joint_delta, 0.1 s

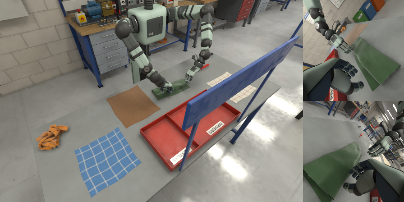R joints 115 29 17 92 -10 -32 -100, 491 -178 45, 0 0 -100, 5 100 0, 26, tips 13 20 104, 18 59 105, 3 59 105, -10 59 102. L joints 108 14 37 83 2 -29 -90, 519 15 71, 0 -1 -100, -3 100 -1, 26, tips 13 -20 104, 17 -59 105, 4 -59 105, -10 -59 102. Torso joints 783. Base. Camera 1077 -709 770, -57 40 -72, 59 81 -1

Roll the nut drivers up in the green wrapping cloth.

R492499500496497503497499t500500500i500500500m500500500r500500500 L500500500500500500500501t500500500i500500500m500500500r500500500
